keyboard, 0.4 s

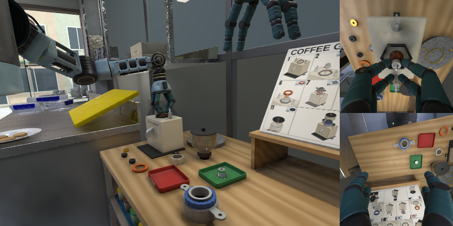R 175 -65 400, 0 100 0, -36 0 93, 112, tips 19 -66 131, 19 66 131, -19 66 131, -19 -66 131. L -34 144 849, 9 98 -15, 86 0 51, 18, tips 18 17 131, 19 -17 131, -19 -11 130, -19 11 129. Base. Camera 324, -1 18 98, 100 6 0

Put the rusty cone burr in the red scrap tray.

L> r32 x15 thumb 0 -3 -1 index 0 3 0 middle 0 3 -1 ring 0 -3 -1
